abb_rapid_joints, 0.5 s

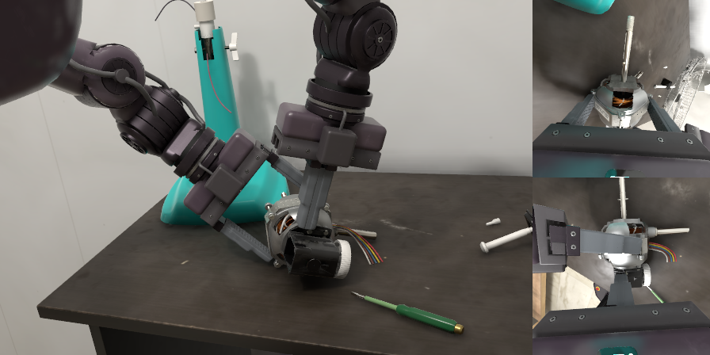R joints 83 7 -118 52 -55 29 113, 555 -21 835, -16 28 -95, 46 -83 -32, 0. L joints 65 23 -102 55 -25 26 152, 598 19 802, 14 -71 -69, 34 -62 71, 89. Torso joints 777. Camera -6 -212 1127, 86 36 -37, 34 -93 -11
T_ROB_R: MoveAbsJ [83.0,6.5,-118.1,51.5,-54.9,29.2,113.2], vmax, fine, tool0;
T_ROB_R: g_MoveTo 0.0;
T_ROB_L: MoveAbsJ [65.5,23.3,-102.1,55.5,-25.2,25.6,152.4], vmax, fine, tool0;
T_ROB_L: g_MoveTo 88.6;
Set_torso [776.8];

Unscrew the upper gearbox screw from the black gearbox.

T_ROB_R: MoveAbsJ [81.6,5.4,-119.2,48.1,-54.3,30.5,111.6], vmax, fine, tool0;
T_ROB_R: g_MoveTo 14.0;
T_ROB_L: MoveAbsJ [65.0,22.4,-102.5,54.0,-25.6,26.0,152.6], vmax, fine, tool0;
T_ROB_L: g_MoveTo 78.6;
